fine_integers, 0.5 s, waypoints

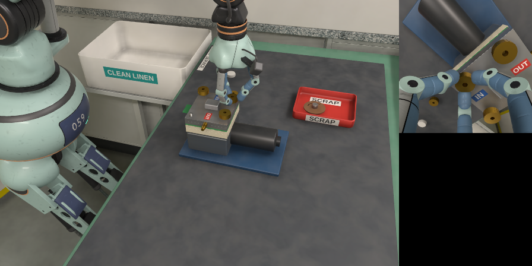R 490 -18 134, 1 0 -100, -98 -18 -1, 19, tips 0 -17 146, 14 9 146, -17 8 146. Base. Camera 595 -674 603, -21 73 -66, 97 23 -6
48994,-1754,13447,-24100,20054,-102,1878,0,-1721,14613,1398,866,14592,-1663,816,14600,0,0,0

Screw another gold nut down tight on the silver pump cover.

48960,-1614,13944,-24513,19573,16,494,0,-1308,14508,905,674,14392,-1152,455,14401,-12,0,0
